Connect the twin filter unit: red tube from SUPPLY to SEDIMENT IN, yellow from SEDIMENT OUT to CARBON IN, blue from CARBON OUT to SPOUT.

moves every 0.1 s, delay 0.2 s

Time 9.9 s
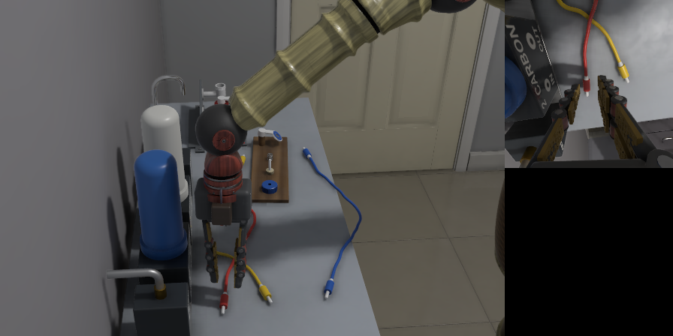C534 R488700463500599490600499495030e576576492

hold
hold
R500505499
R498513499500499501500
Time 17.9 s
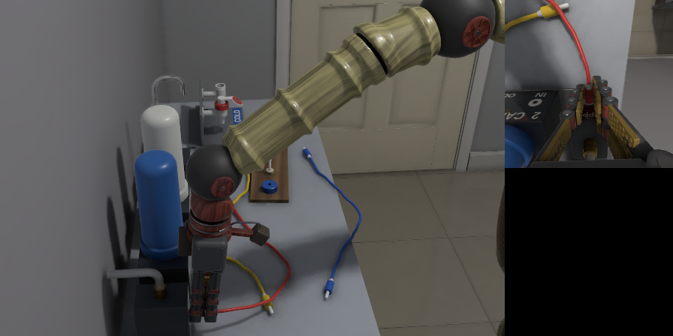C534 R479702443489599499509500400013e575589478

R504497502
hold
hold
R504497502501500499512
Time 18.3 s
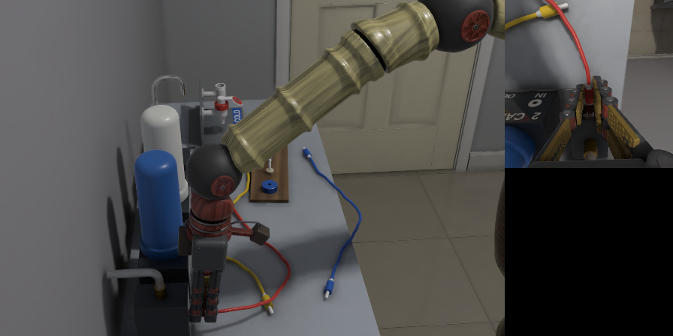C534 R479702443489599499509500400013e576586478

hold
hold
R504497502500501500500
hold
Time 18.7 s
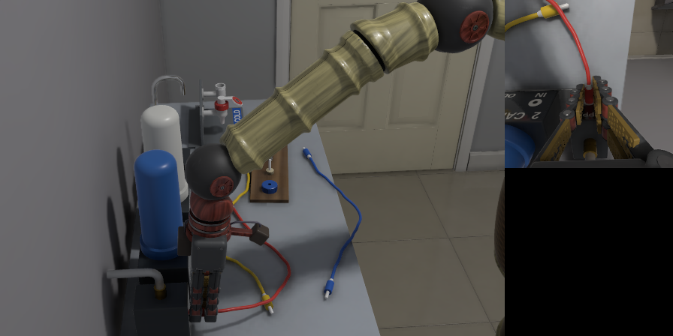C534 R479702443490599499509500400013e576586478

hold
R501499500
hold
hold
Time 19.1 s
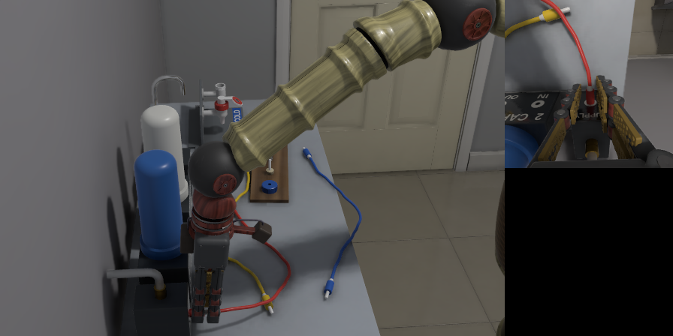C534 R480701444490599499508500400025e576585478

hold
hold
hold
hold
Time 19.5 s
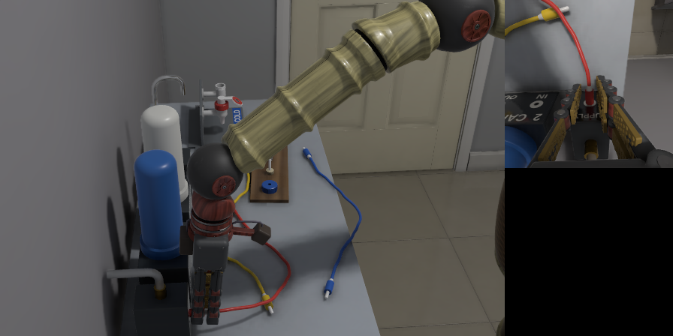C534 R480701444490599500508500400025e576586478

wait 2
R504492501
R507484502
R510472506500501500500
R512466514500504500500
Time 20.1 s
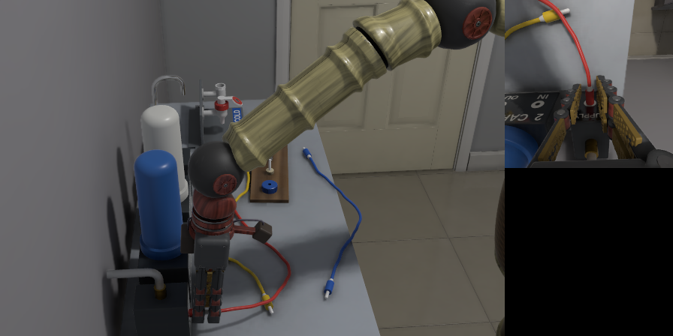C534 R480700444490599500508500400025e576585478

R509473529500510500500
R506487542500515500500
R503497548500517499500
R501499549500517499500
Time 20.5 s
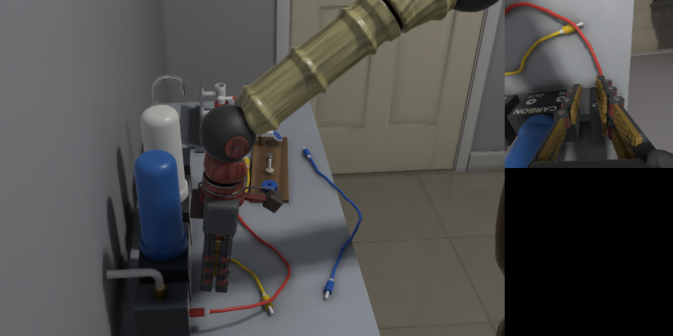C534 R484689453489599501498500400025e580572482

R501501549500518500500
R501499548500518500500
R502499547500518500500
R503499547501518500500
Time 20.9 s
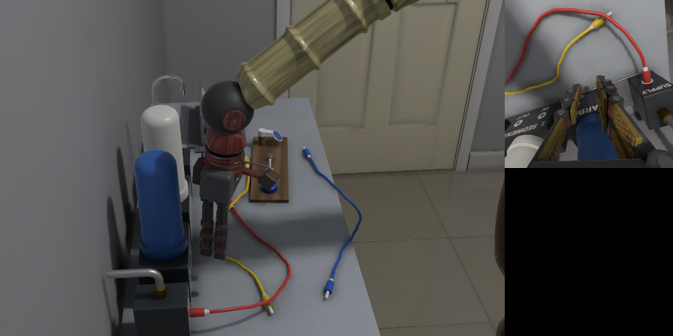C534 R484689474490599503472500404025e580568492

R503500548501517500500
R502500547500517500500
R501499547500518500500
R502499547501518500500
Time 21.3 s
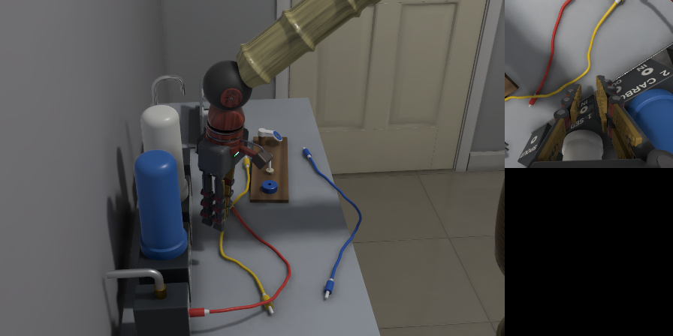C534 R484690495491599505447500415025e580566502

R502499547501517500500
R502500546501517500500
R502502546501518500500
R503505545500518500500
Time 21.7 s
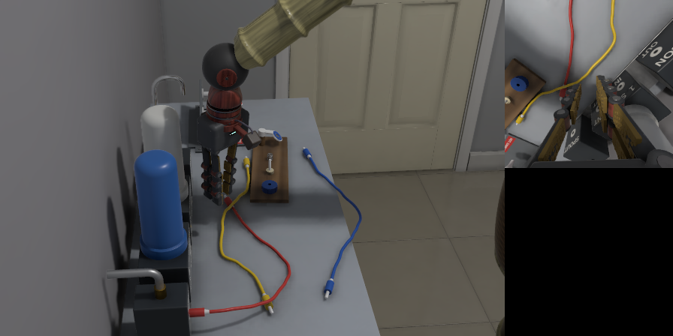C534 R484691516493600507427500432025e579567512

R503512540500516500500
R503516533501514500500
R503517522501511500500
R502511513501506501500
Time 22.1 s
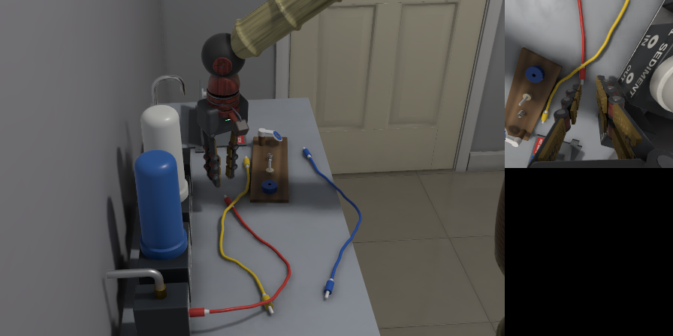C534 R484695535496600508412500453025e577571521

R502504505501502501500
hold
R501497499500500500500
hold
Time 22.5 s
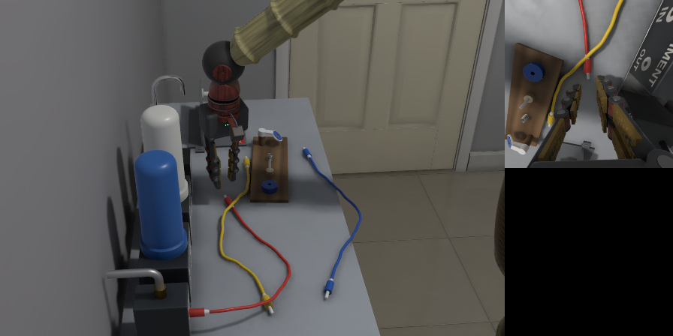C534 R484700540496599510408500460025e576575525

R501498500
hold
hold
hold
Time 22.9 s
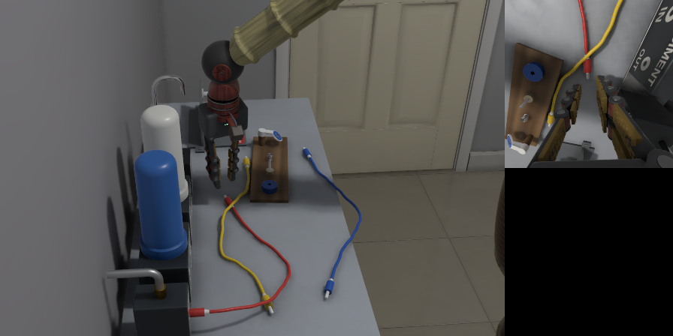C534 R484700540496599509408500460025e576575525

R502497498
hold
hold
hold
R502505500
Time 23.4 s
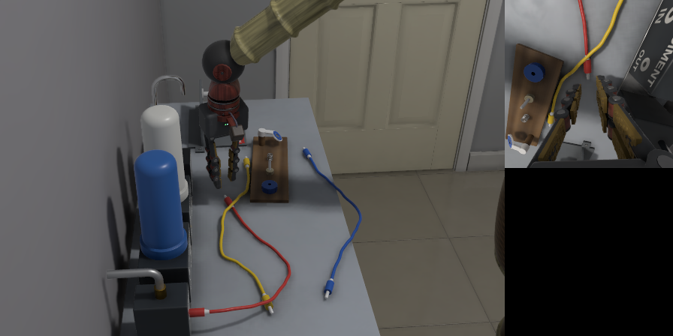C534 R484700539496599509408500460025e576575525

R502512500
R503518500
R502519499500499501500
R504518496
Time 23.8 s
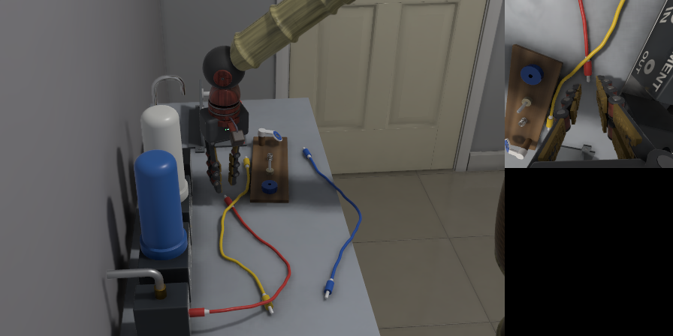C534 R484703540496599509408500460025e575577525

R506512492
R509506487
R509501483
R507498484
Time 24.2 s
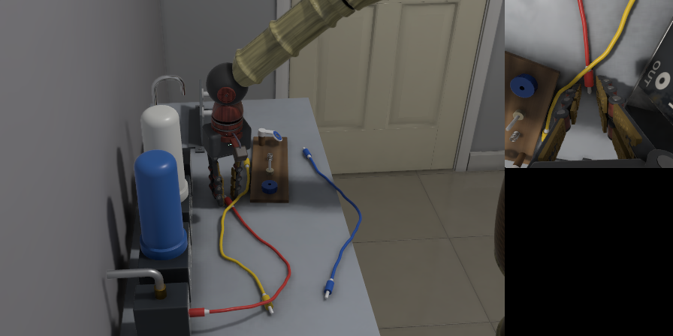C534 R485711537496599509409500460025e574580524

R507498487
R505498492
hold
hold
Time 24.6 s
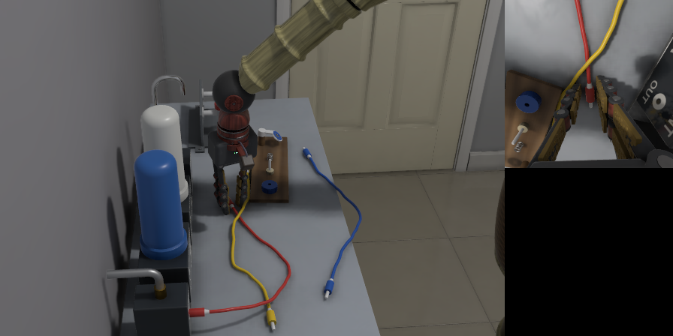C534 R488711531495599509409500459025e575578521

hold
R501498499500499500500
hold
R502500499500499500500
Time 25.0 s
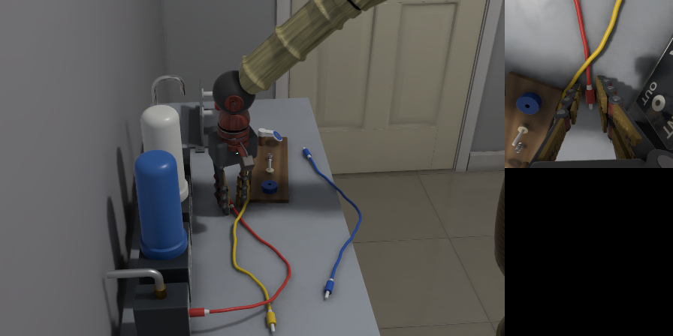C534 R488711531496599509409500459025e575578520

R502501499500498500475
hold
hold
hold
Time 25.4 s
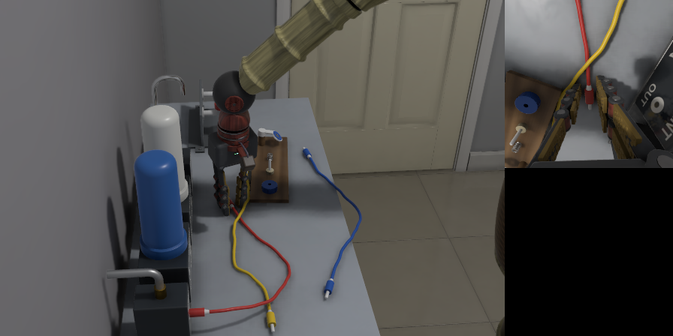C534 R488712531495599509410500457025e575578520

hold
hold
hold
hold
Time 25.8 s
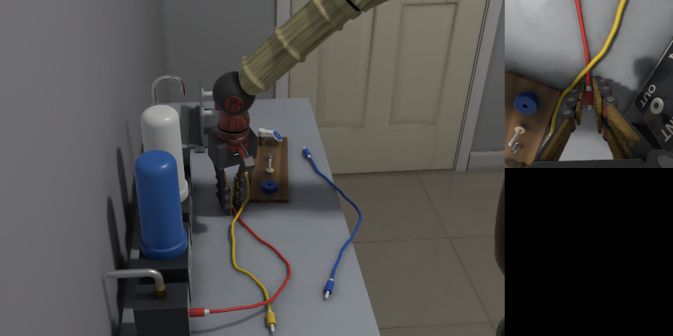C534 R488712531495599509410499457014e575578520

hold
hold
R502492500
R502485500501498500500
R501480498501492500500
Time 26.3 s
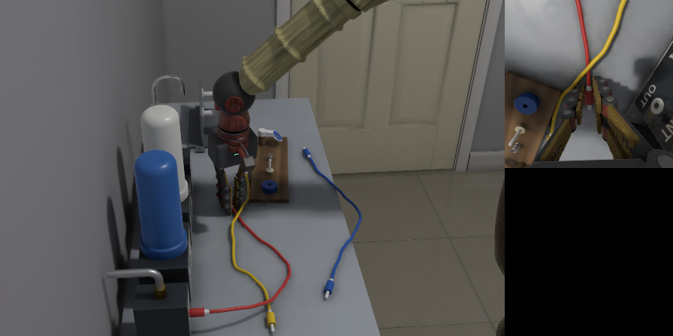C534 R488712531495599509410500457013e575578520

R502481495500487500500
R501484493500484500500
R500486492500482500500
R500489490500481499500
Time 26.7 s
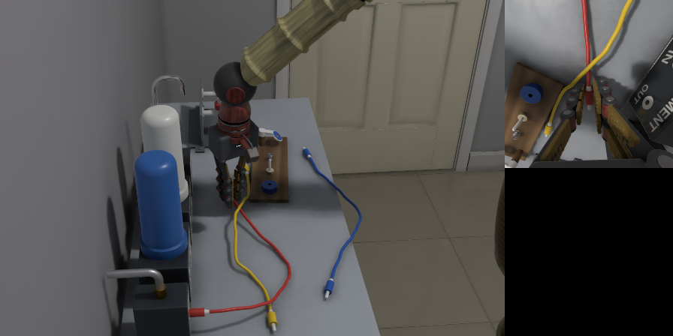C534 R488706530494599509415500448013e577574520

R500490488500481500500
R500492487500482500500
R500494486500482500500
R500495486499481500500
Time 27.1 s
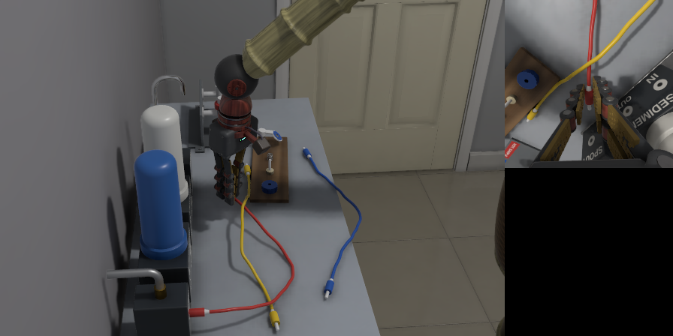C534 R488701526492599507433500426013e578570518

R500496486499481500500
R500496486500482500500
R500496486500482500500
R500497486500482500500
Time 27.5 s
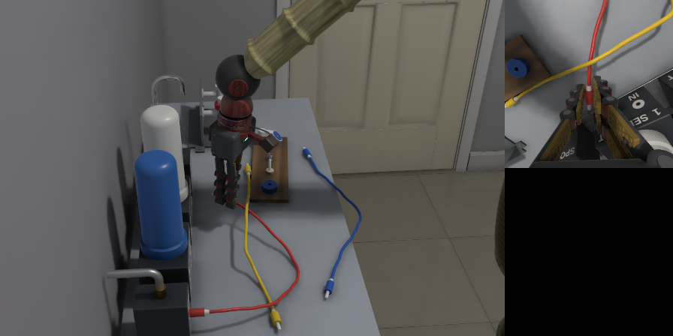C534 R487700520491599504456500410013e579569516

R500497486500482501500
R500497486500483501500
R500497487500484500500
R498499488500485500500
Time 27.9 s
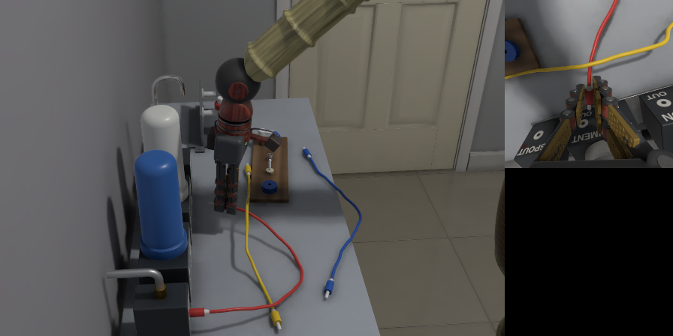C534 R487699514490599502482500402013e579568514

R496500489500486500500
R494503490499491500500
R492504492499496500500
R495503496
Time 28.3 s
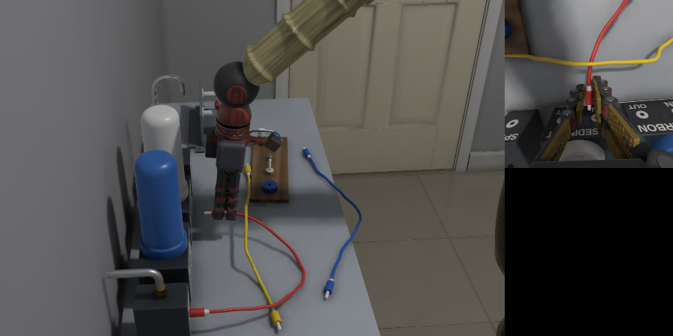C534 R485700508490599500505500400013e578569512

hold
hold
hold
hold
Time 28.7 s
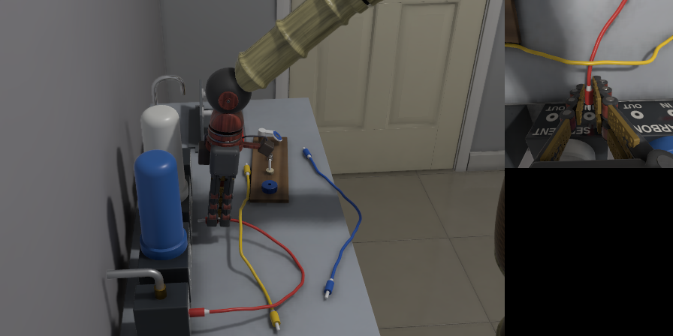C534 R483702506490599499509500400013e577572511

hold
R497499500501499500500
R493498500
R492498499501499500500
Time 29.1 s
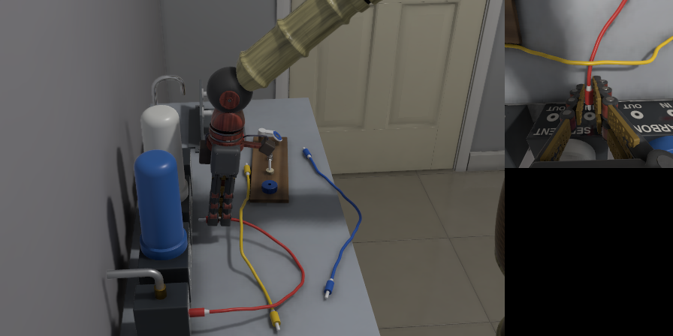C534 R483701506490599499509500400013e577572511

R492497499
R494498499
R493497499
R493497499500500501500
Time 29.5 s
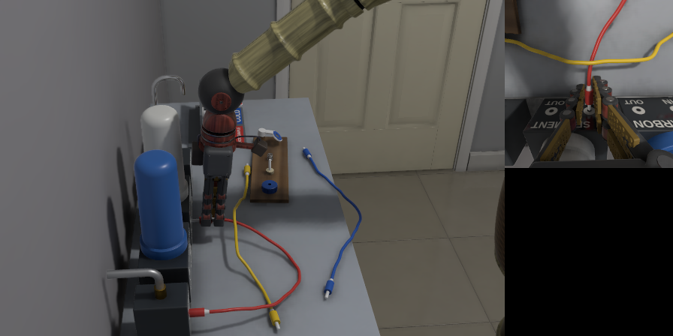C534 R479702506490600500510501401013e575576511

R491497499500500503500
R489497499
R488496499499500504500
R485496499
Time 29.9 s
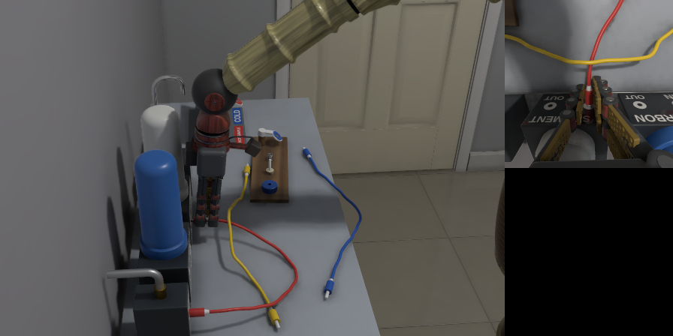C534 R476702506490599500510501401013e574578510

R485496499500500505500
R485495499
R488495499
R492495499500500503500
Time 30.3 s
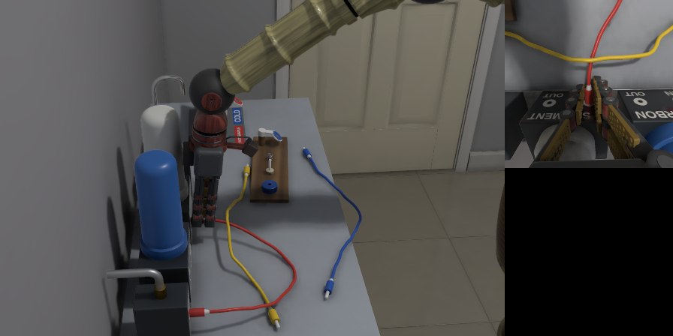C534 R475702506489599499510500400014e572581511

R496496500500500502500
R501496500500500501500
R504497500500500500500
R505497500500500499500
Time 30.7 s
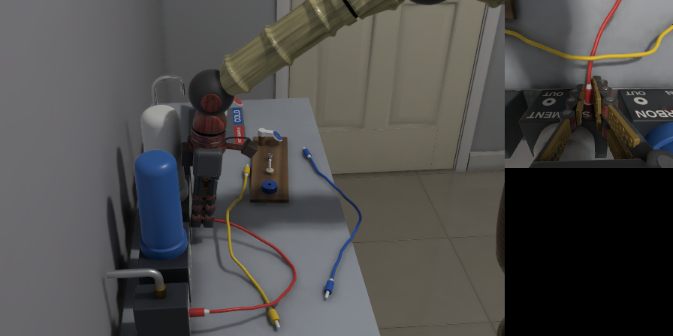C534 R474702506489599500510501401013e572581510

hold
hold
hold
R505497500500500500512
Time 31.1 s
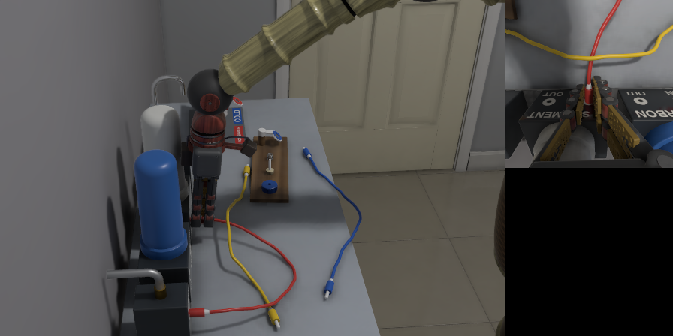C534 R474702506490599500510501401013e573579510

hold
hold
hold
hold
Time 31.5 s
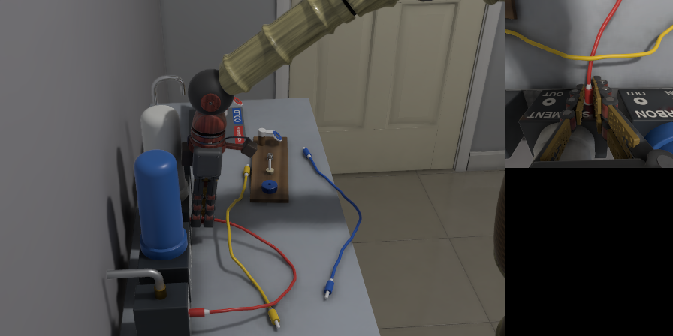C534 R474702506489599500510501401014e573578510

hold
hold
hold
hold
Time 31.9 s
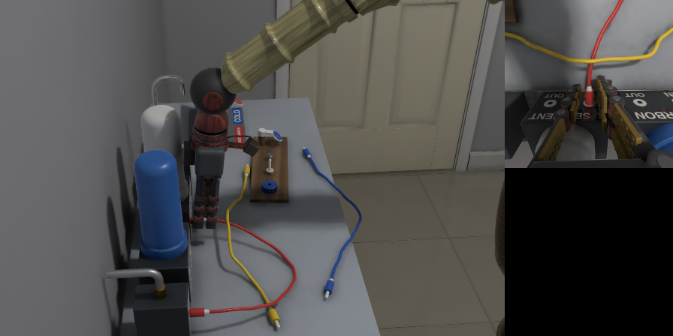C534 R475701506490599500510501401025e573579510

hold
R504491500
R507483500
R512473497500497500500
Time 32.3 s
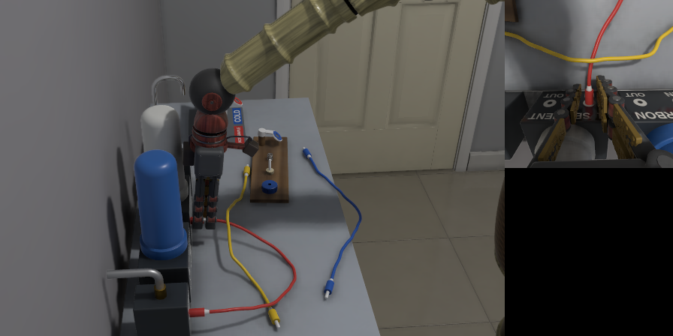C534 R475701506490599500510501401025e573578510

R516469493500492500500
R516475488500487500500
R514486485500484499500
R512495484500482499500
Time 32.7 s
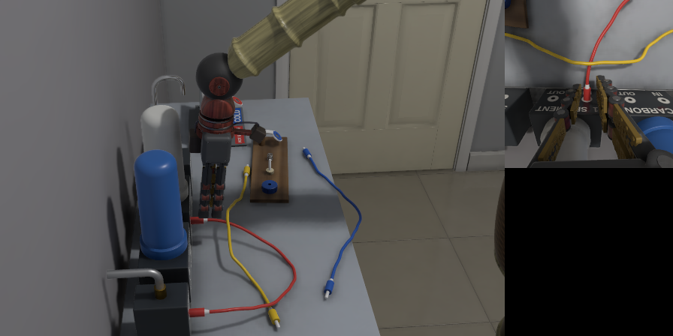C534 R479692505489599499516501401025e578569510

R509497484500482500500
R510499485500482500500
R511499485500482500500
R511498485499482500500
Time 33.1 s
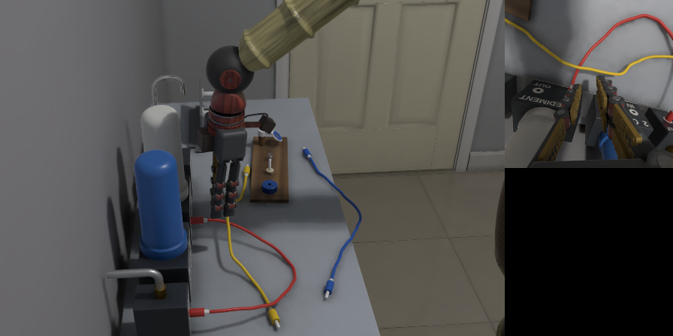C534 R484689498490599497541501409025e581564508

R510498485499482500500
R511500484500482500500
R510499484500482500500
R510499484500482500500
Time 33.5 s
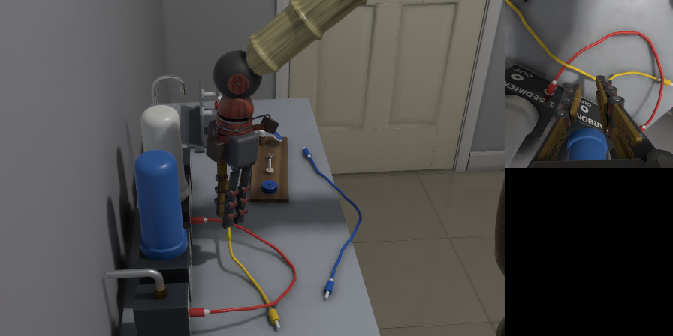C534 R489689492492599493564500423025e582563506

R510499485500482500500
R511499485500482500500
R511499485500482500500
R510500485500482499500
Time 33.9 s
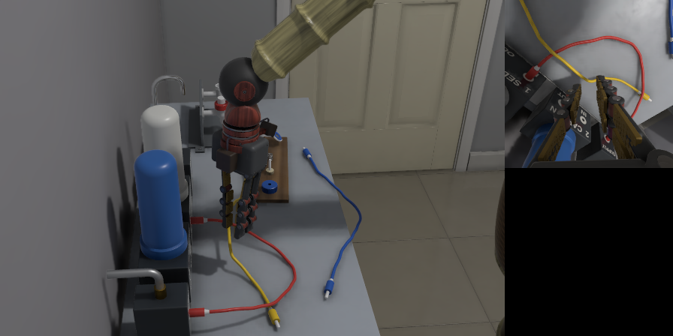C534 R492690485494599492583501444025e584562503

R510500485500482499500
R510501485500482500500
R511503485499482500500
R510504486499482500500
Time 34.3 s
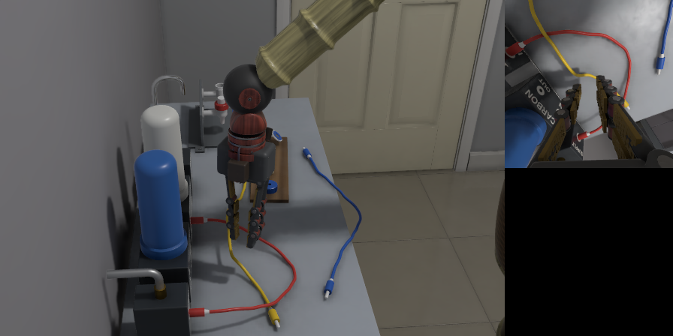C534 R496690479497600491595500468025e584561500

R510506487500482500500
R510508488500482500500
R510509488500482500500
R508509490500483500500
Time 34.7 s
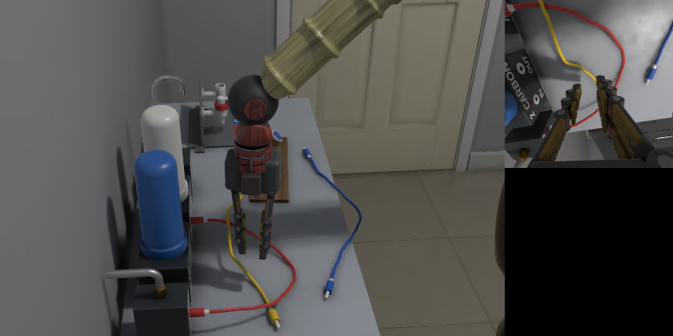C534 R500693473500599490600500495025e585562497

R507508491500485500500
R506506493500490500500
R505504495500494500500
hold
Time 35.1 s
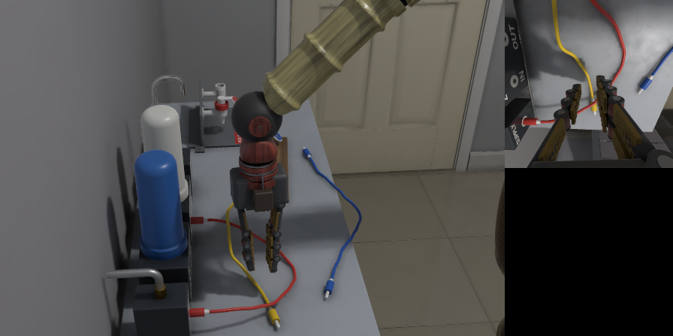C534 R504698468502599490598500521025e584565494

R502499500
hold
hold
hold
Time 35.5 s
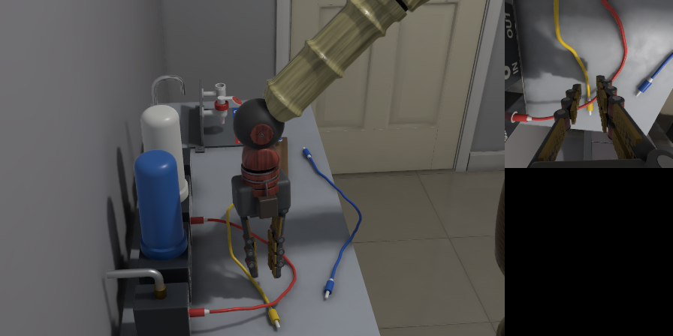C534 R505699467503599490597500526025e584566493

hold
R500499500
Re494503499
hold
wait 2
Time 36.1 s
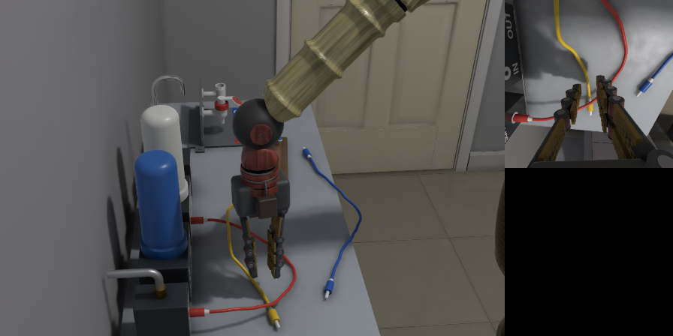C534 R504699467503599490597500526025e583566493

hold
R501505500500499500500
R501512500
R501519500500498501500
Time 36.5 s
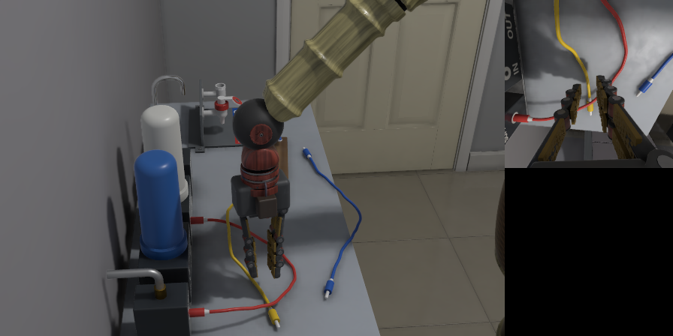C534 R504700467503599490597500526025e583565493

R500520499
R502518495500499500500
R503512491500499500500
R505506486
